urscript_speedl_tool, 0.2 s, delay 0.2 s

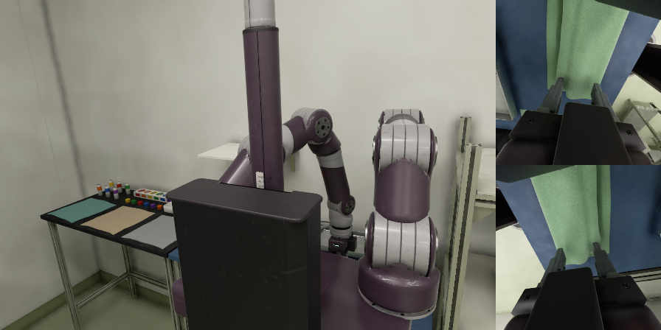R 373 612 829, 0 100 1, 52 -1 86, 54. L 252 612 902, 0 100 0, -50 0 -86, 54. Base. Camera 1480, -2 27 96, 100 6 0

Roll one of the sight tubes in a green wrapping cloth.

speedl(in_tool([-0.005, 0.000, 0.057, 0.02, 0.00, 0.00]), a=5) # right
rq_move(116) # right
speedl(in_tool([0.000, 0.000, 0.057, 0.02, 0.01, 0.00]), a=5) # left
rq_move(115) # left
set_base([0.000, 0.000, 0.00])
